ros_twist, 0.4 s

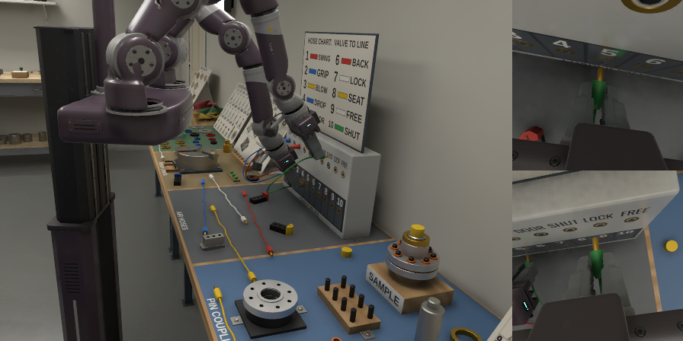R 505 15 237, 52 17 -84, 31 -95 0, 14. L 471 179 84, 48 15 -86, 29 -96 0, 14. Base. Camera 297 -1110 550, 3 95 -31, 100 -2 4

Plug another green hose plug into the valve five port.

right_twist: {linear: {x: -0.001, y: -0.001, z: 0.000}, angular: {x: 0.00, y: 0.00, z: 0.00}}
right_gripper: {position: 0.000}
left_twist: {linear: {x: 0.004, y: -0.002, z: 0.001}, angular: {x: -0.01, y: 0.02, z: -0.02}}
left_gripper: {position: 0.000}
cmd_vel: {linear: {x: 0.000, y: 0.000}, angular: {z: 0.000}}
